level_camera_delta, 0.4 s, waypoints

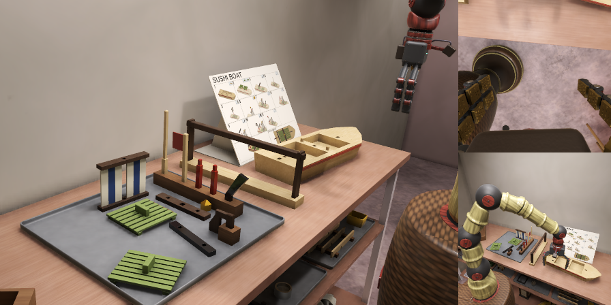R 507 296 1243, 0 100 0, 47 0 88, 132. Camera 562, 3 35 94, 100 -8 0

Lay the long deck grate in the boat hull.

R371452428501504500500
